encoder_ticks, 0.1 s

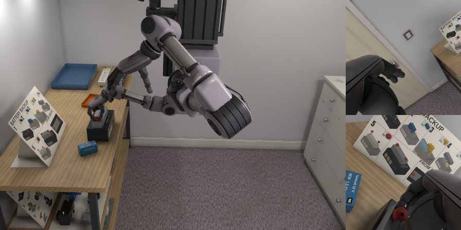R joints 2 15 110 14 -75 2, 489 -334 151, -1 -1 -100, 100 6 -1, 16, tips 15 32 124, 22 64 125, 5 61 124, -12 43 56, -28 40 51. L joints 56 112 131 -61 91 -143, 220 311 642, 0 0 -100, -100 0 0, 96, tips 15 12 123, 26 -105 124, 5 -106 125, -16 -106 122, -40 -102 103. Torso joints 788. Base. Camera 111 1267 1099, -2 -87 -50, -100 1 4
2076,2215,3296,2209,1196,2065,16,15,32,124,22,64,125,5,61,124,-12,43,56,-28,40,51,2688,3322,3538,1353,3083,426,96,15,12,123,26,-105,124,5,-106,125,-16,-106,122,-40,-102,103,788,0,0,2048

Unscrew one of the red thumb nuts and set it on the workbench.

2106,2328,3262,2513,1178,1784,0,18,58,114,21,49,120,5,51,120,-12,43,55,-27,40,51,2688,3323,3538,1353,3083,425,96,15,12,123,26,-105,124,5,-106,125,-16,-106,122,-40,-102,103,788,0,0,2048
